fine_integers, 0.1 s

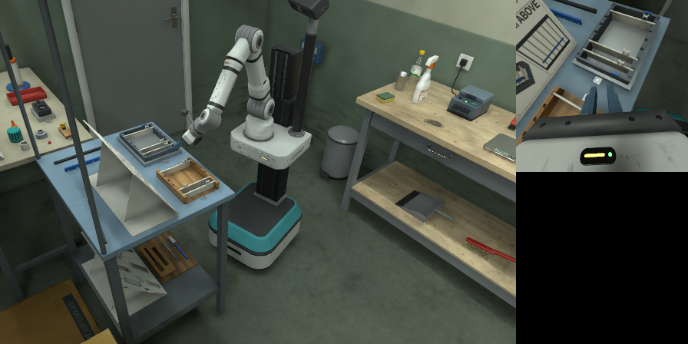R 524 -120 100, 19 -65 -74, -96 -29 1, 18. Base. Camera 1565 912 1071, -68 -41 -60, -56 83 7
52428,-12023,10004,20691,-15351,7955,1789,0,0,0

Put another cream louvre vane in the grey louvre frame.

54076,-5715,10277,23762,-11972,9094,1789,-1,0,-1
